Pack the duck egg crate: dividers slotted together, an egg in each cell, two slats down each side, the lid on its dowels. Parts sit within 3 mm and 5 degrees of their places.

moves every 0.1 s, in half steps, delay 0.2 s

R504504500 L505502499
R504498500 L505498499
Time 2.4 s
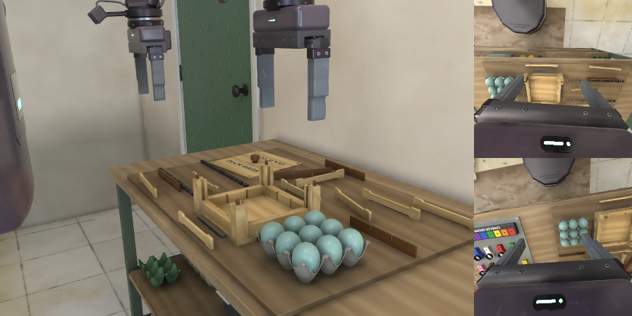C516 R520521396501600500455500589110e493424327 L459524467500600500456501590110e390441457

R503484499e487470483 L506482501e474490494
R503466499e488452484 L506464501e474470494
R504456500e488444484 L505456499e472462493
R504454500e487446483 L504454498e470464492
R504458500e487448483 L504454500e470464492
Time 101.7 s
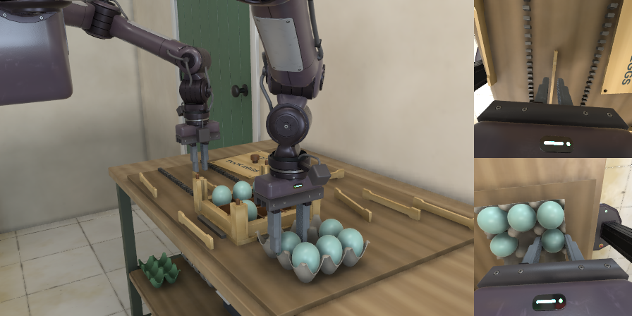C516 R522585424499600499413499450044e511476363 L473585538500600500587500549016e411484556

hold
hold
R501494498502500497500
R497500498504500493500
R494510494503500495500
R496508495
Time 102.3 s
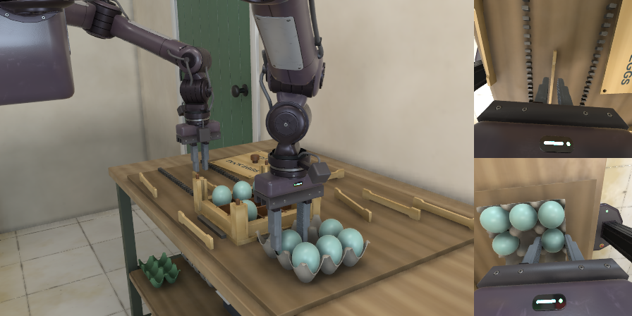C516 R523584424501600500413501450044e511476362 L473585538500600500587500549016e411483557

R499506497
R503502499496498507500
R504498500496498507500
R504496500498500503500
hold
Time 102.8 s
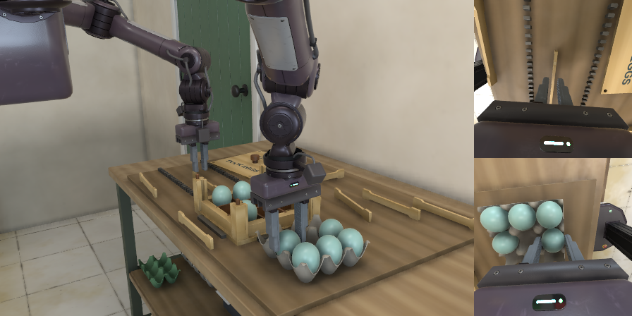C516 R522584424503600502413504450044e510476361 L473585538500600500587500549016e411484556

R503502499
hold
hold
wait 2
R504504500
hold
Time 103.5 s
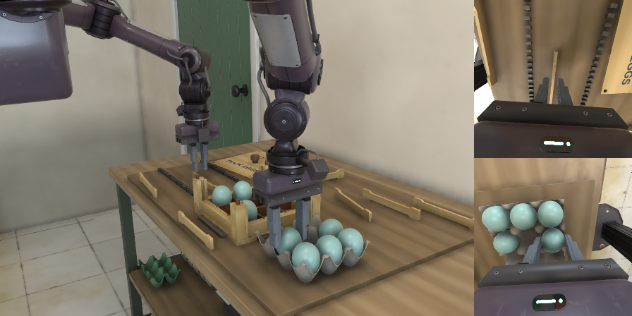C516 R522583424501600500414501450044e511476362 L473585538500600500587500549016e411483556

hold
hold
R503490499
R503476499
R502454501
R500438504
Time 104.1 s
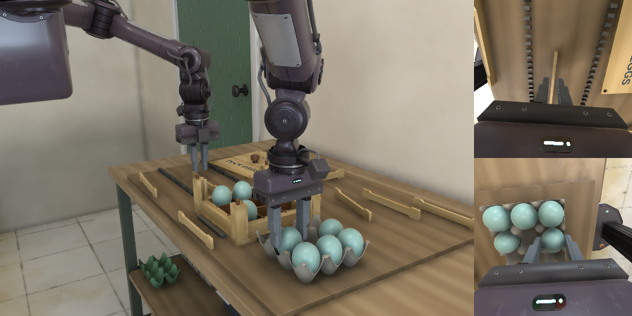C516 R523582424501600500414501450044e510475362 L473585538500600500587500549016e411483556

R491436520e501472505
R481448540499500502500e512472530
R472470565e523480555
R462490585e529490577
R456500592e528494595
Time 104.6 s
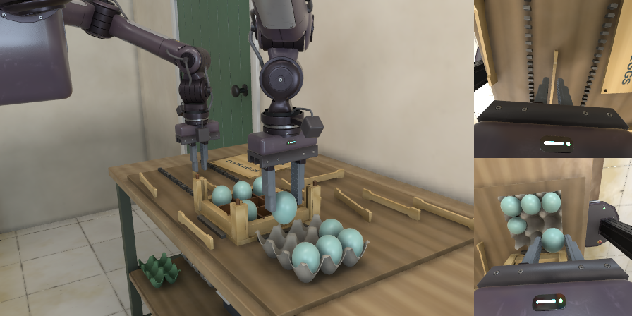C516 R521567427501600500414501450044e510470362 L473585538500600500587500549016e411484556

R454502596e522498601
R453502597e516500604
R454504596e509502605
R457514590e501508602
R463528580e494518594
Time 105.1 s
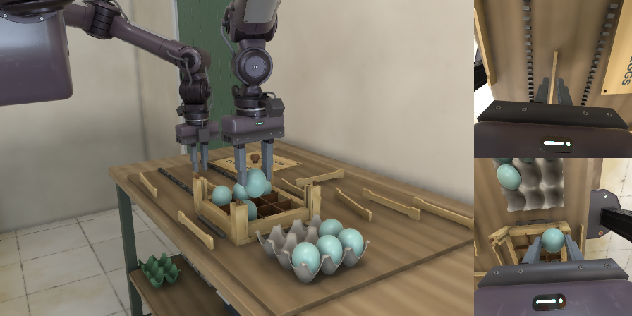C516 R507564454500600499414500450044e517469387 L473585538500600500587500549016e411484556

R472546560e493524575
R482558538
R494554518
R502538501
R504518498
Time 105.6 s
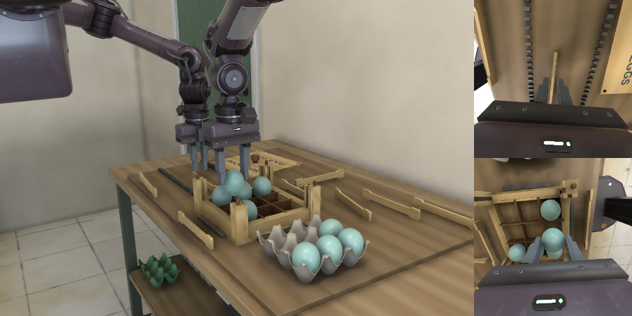C516 R498572473500600499414500450044e516475409 L473585538500600500587500549016e412483556

hold
hold
hold
hold
R503508499
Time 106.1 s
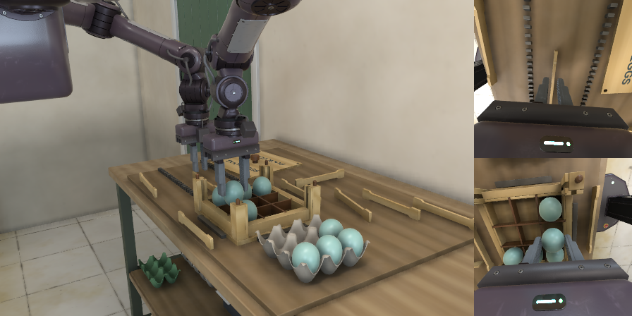C516 R497578474500600500414500450044e515477410 L473585538500600500587500549016e412483556

R503514499
R501522498
R503526499
R503526499
R503524499501500503510
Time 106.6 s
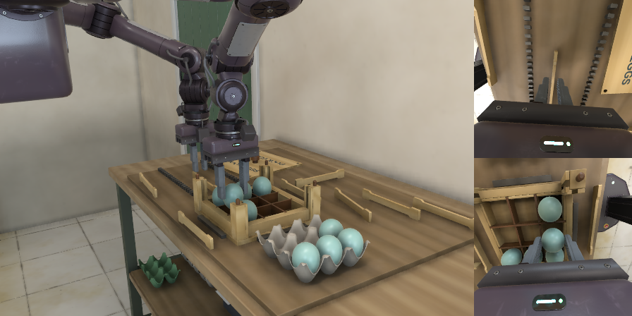C516 R497581474500600500414500450044e515479410 L473585538500600500587500549016e412483556

R503518499501500503508
R503510499500500500500
hold
hold
hold
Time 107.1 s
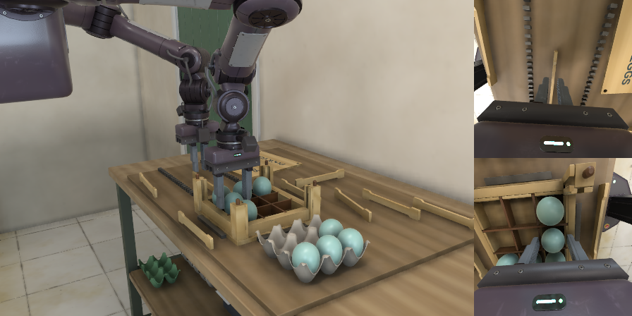C516 R497585474499600500414500450052e515482411 L473585538500600500587500549016e412483556

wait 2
R503488499
R504470498
R513452489
R527444477e509458473
R553462457e511462453
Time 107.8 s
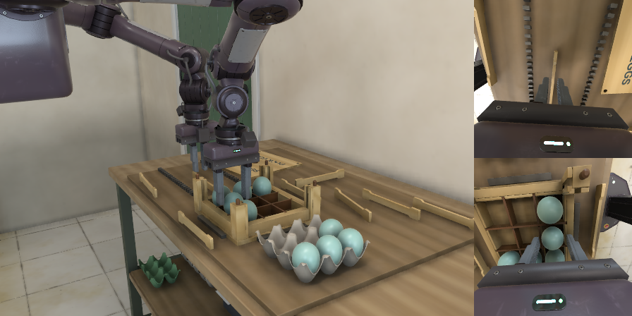C516 R497582474500600500414500450052e515480410 L473585538500600500587500549016e412483556

R576484438e508474438
R592496426
R600504419
R603508419
R600510419
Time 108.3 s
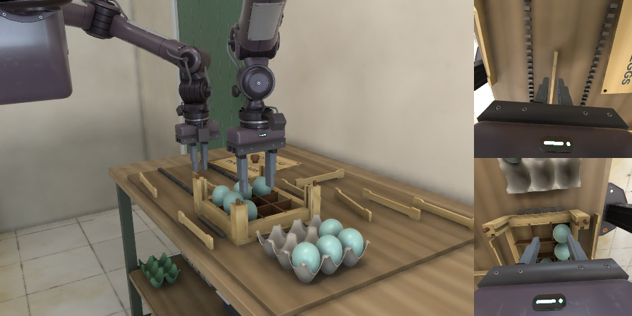C516 R513573461500600500414500450052e517472394 L473585538500600500587500549016e411483556

R592514426e495492458
R579518435e496494472
R559516454
R536512470
R517508487
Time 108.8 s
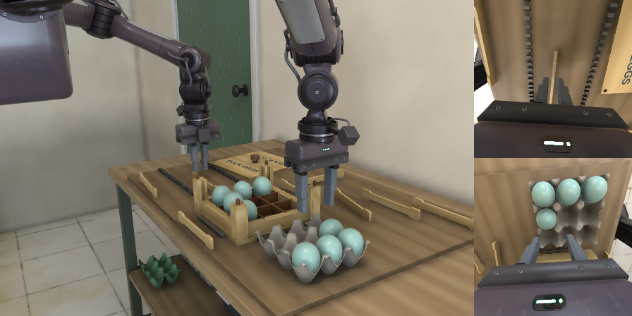C516 R539575440499600500414500450052e516472379 L473585538500600500587500549016e411483556

hold
R503502499501500498500
hold
hold
R503516499
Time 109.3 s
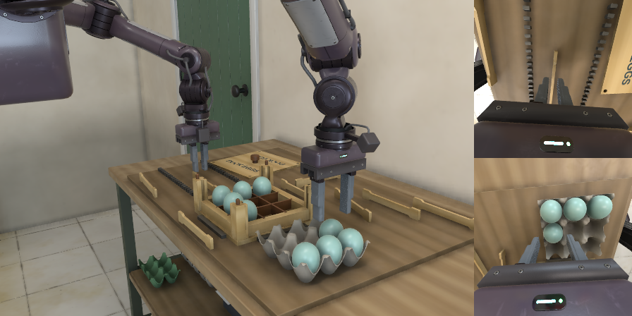C516 R543576436500600500414500450052e516472377 L473585538500600500587500549016e411483556

R503528499
R501536498
R501538498
R503532499
R503522499
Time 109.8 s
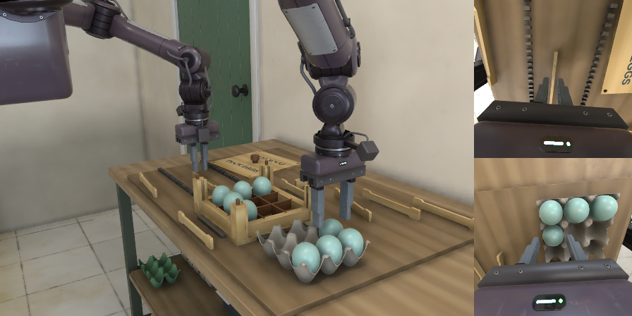C516 R543581436500600500414500450052e516474378 L473585538500600500587500549016e411483556

R503512499
hold
hold
R503502499500500500486
hold
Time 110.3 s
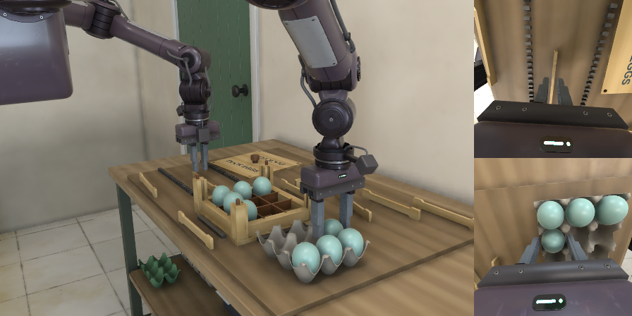C516 R543585436500600500414500450052e516477379 L473585538500600500587500549016e411483556

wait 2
R503504499
hold
R503504499499500502492
R506504501498500503500
R510502503497500505500
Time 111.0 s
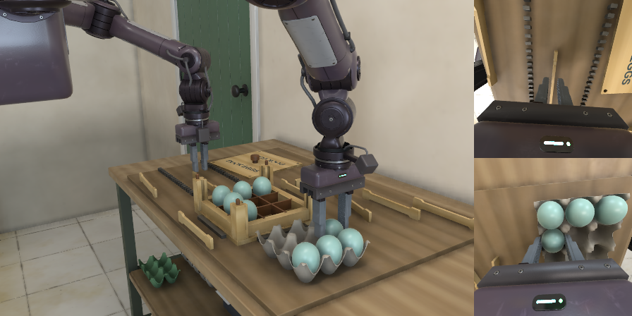C516 R543585436500600500414500450044e516476379 L473585538500600500587500549016e411483556

R508498502499500502500
R504496500503500495500
R503494499
R501494498
hold
